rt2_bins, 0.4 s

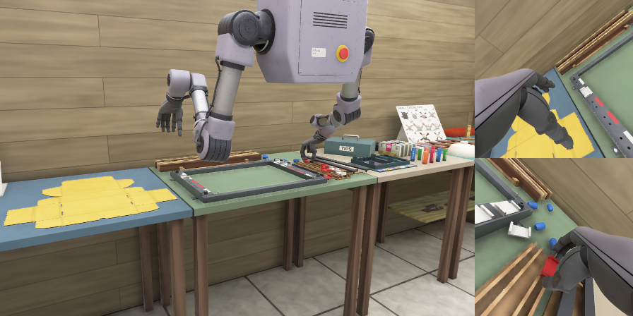R 578 -482 34, 4 0 -100, 98 17 4, 40, tips 15 17 124, 23 72 125, 5 72 125, -11 40 64, -27 38 57. L 430 300 255, 0 0 -100, -100 0 0, 96, tips 15 12 123, 26 -105 124, 5 -106 125, -16 -106 122, -40 -102 103. Base. Camera -905 716 462, 87 -45 -22, -46 -89 0

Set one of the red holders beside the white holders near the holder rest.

0 127 130 144 128 128 128 189 129 135 124 128 123 126 128 123 126 128 128 125 128 128 127 128 128 128 128 128 128 0 128 128 128 128 128 128 128 128 128 128 128 128 128 128 128 128 128 128
